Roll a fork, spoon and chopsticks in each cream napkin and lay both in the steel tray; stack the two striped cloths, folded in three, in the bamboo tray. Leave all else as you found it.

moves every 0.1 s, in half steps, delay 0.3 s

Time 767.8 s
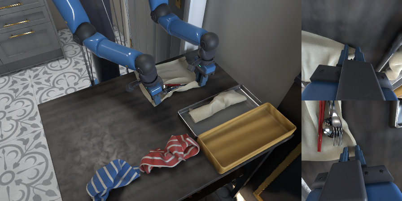C550 R508699418519598510545500411022e434641461 L561700446500600501546501411022e515646510

hold
R499500502 L500502500
R501502503 L500506500
L499506502
L499506502
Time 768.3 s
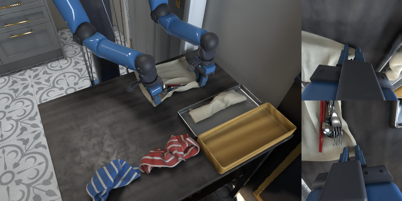C550 R508699418519598510545500411022e434641461 L561700446500600501546501411022e515646510

hold
R501502498500500500497 L499508502500500500497
L499508502500500500497
R500502500 L499506502
R500502500 L500506500500500500497
hold
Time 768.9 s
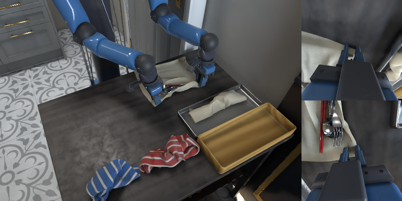C550 R508699418519598510545500411022e434641461 L561700446500600500546500411022e515646510

R503502499
R502502501500500500496 L499508502500500500497
R500502500
L500506500
R501504498
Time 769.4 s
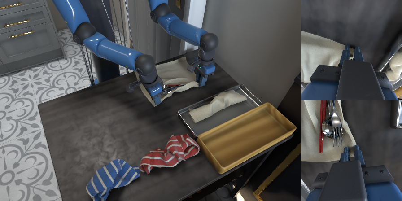C550 R508700418519598510545500411019e434641461 L561700446500600500546500411017e515646510

hold
L500508500
R500504500500500500497 L500508500502500501497
hold
L500506500
hold
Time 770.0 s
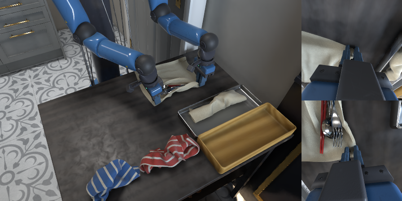C550 R508700418519598510545500411015e434641461 L561700446500600500546500411014e515646510

R500504500502500501497
hold
R500504500500500500503 L499508502
hold
R500504500500500500497 L500506500500500500497
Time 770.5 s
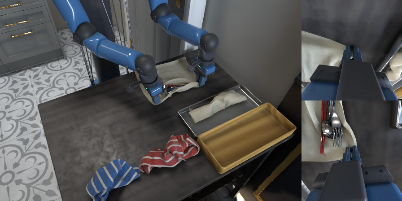C550 R508700418519598510545500411009e434641461 L561700446500600501546501411012e515646510

hold
L500508500
R500504500500500500497
hold
hold
